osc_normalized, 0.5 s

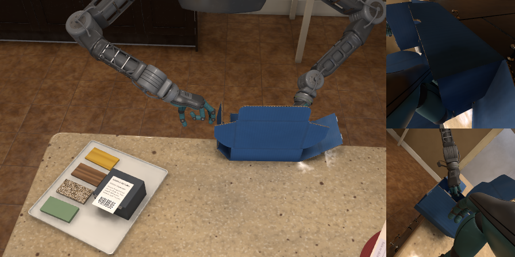R 478 -59 125, 15 19 -97, -9 98 18, 73, tips 15 3 124, 24 90 125, 7 91 125, -10 40 66. L 490 281 52, 82 29 -49, -27 96 12, 0, tips 11 -38 124, 24 -50 123, 6 -50 125, -10 -43 56. Base. Camera 1453 26 1150, -67 -7 -74, -8 100 -2

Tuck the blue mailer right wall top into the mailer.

[-0.011, 0.200, -0.091, 0.310, 0.024, 0.037, -0.51, 0.000, 0.000, 0.000, 0.000, 0.000, 0.000, 0.000, 0.000, 0.000, 0.000, 0.000, 0.000, 0.000, 0.000, 0.000, 0.000, 0.000, 0.000, 1.00, 0.000, 0.000, 0.000, 0.000, 0.000, 0.000, 0.000, 0.000, 0.000, 0.000, 0.000, 0.000, 0.000, 0.000, 0.000]
